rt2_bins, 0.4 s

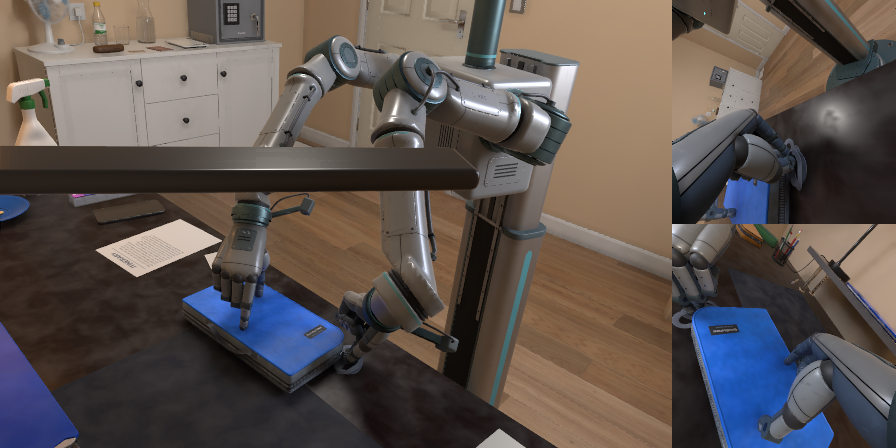R 600 203 800, 0 0 -100, 55 84 0, 51, tips 15 -3 122, 16 90 122, 7 36 86, -8 32 79, -18 32 70. L 475 329 768, 35 -19 -92, 51 86 2, 0, tips 16 -43 123, 17 -55 121, 6 -34 72, -8 -28 64, -17 -31 57. Camera 818 921 1328, -40 -80 -44, -90 42 6

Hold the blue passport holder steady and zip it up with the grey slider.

0 128 128 128 128 128 128 156 128 128 128 128 128 128 128 128 128 128 128 128 128 128 128 123 121 128 127 128 172 255 128 128 128 128 128 128 129 128 127 128 128 128 128 128 128
